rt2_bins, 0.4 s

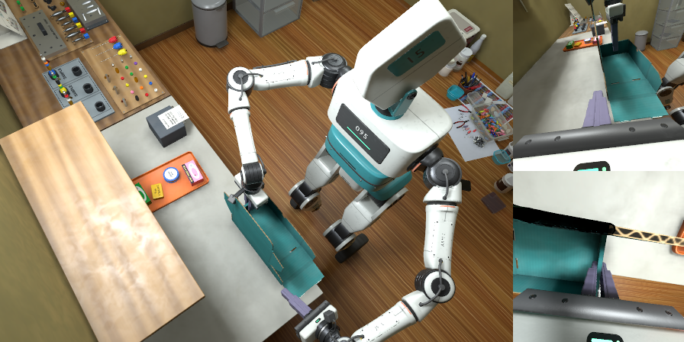R 471 -112 838, 0 0 -100, 0 -100 0, 8. L 568 211 874, 6 -87 -50, -100 -3 -7, 0. Base. Camera 807 281 2120, -31 -34 -89, -80 60 4

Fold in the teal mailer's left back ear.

0 128 128 128 128 128 128 255 132 117 114 175 114 136 255 128 128 128
